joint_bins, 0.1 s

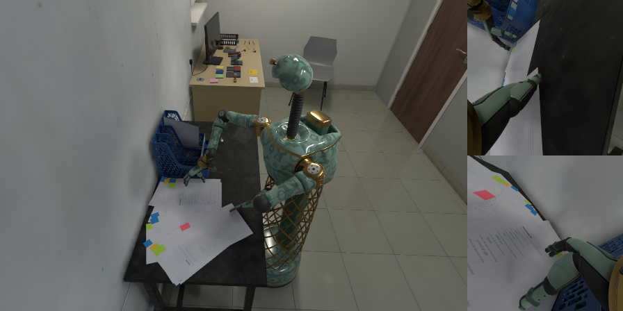R joints 83 68 54 104 18 35 -80, 407 -294 47, 4 8 -100, 98 -21 3, 81, tips 13 -11 103, 18 89 104, 3 90 105. L joints 75 -2 38 117 14 74 -84, 245 5 0, 15 26 -95, -61 78 12, 25, tips 46 -87 62, 22 -121 82, 4 -129 86. Torso joints 652. Camera 696 653 1102, -37 -66 -66, -88 47 2

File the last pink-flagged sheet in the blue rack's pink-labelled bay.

128 128 128 128 128 128 128 254 128 128 128 128 128 128 128 128 128 130 128 129 131 129 129 128 71 128 128 128 128 128 128 128 128 128 128
